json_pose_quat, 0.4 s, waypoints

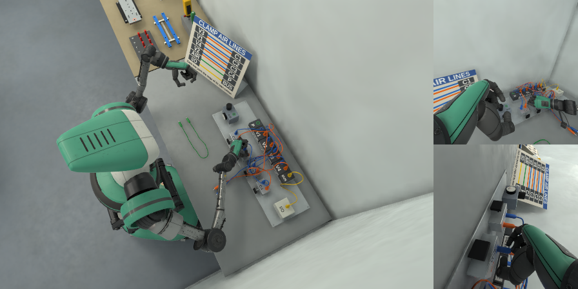R 586 -55 58, 82 -15 -55, 24 97 10, 13, tips 18 27 107, 17 67 108, 6 43 75, -10 41 66, -21 39 59. L 410 257 324, 8 -70 -71, -98 9 -20, 12, tips 17 -28 106, 17 -67 108, 7 -44 74, -10 -40 66, -21 -39 59. Base. Camera 215 -457 1425, 16 33 -93, 91 -42 0
{"right": {"position": [0.586, -0.055, 0.058], "rotation": [0.472, 0.129, 0.872, -0.015], "gripper": 0.013, "thumb": [0.018, 0.027, 0.107], "index": [0.017, 0.067, 0.108], "middle": [0.006, 0.043, 0.075], "ring": [-0.010, 0.041, 0.066], "little": [-0.021, 0.039, 0.059]}, "left": {"position": [0.410, 0.257, 0.324], "rotation": [0.211, 0.595, -0.706, 0.321], "gripper": 0.012, "thumb": [0.017, -0.028, 0.106], "index": [0.017, -0.067, 0.108], "middle": [0.007, -0.044, 0.074], "ring": [-0.010, -0.040, 0.066], "little": [-0.021, -0.039, 0.059]}, "base": [0.000, 0.000, 0.000]}

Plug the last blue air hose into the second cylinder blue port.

{"right": {"position": [0.573, -0.052, 0.082], "rotation": [0.471, 0.129, 0.872, -0.016], "index": [0.017, 0.068, 0.108], "middle": [0.006, 0.043, 0.076], "ring": [-0.010, 0.041, 0.067]}, "left": {"position": [0.411, 0.257, 0.324], "index": [0.017, -0.066, 0.108], "ring": [-0.010, -0.040, 0.065], "little": [-0.021, -0.040, 0.060]}}
